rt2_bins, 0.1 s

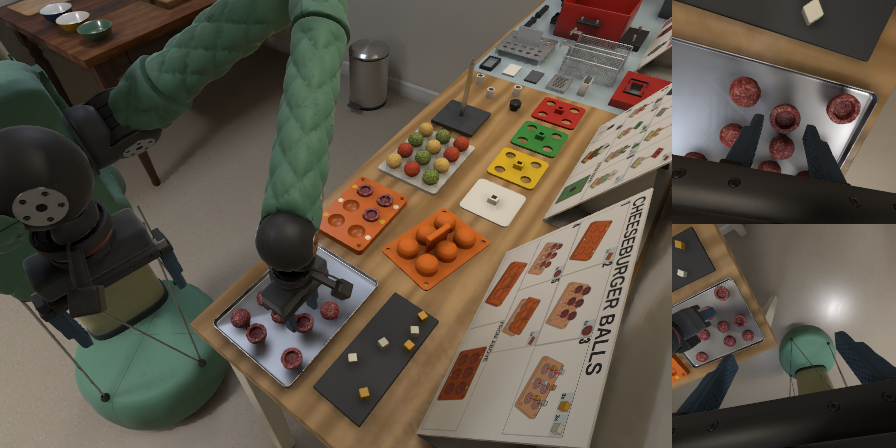R 637 77 1139, 0 0 -100, 0 -100 0, 110. L 667 286 911, 0 0 -100, 20 -98 0, 45. Base. Camera 1010 108 1579, -52 41 -75, 65 76 -4

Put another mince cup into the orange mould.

0 128 128 128 128 128 128 0 128 128 128 128 128 128 150 128 128 128
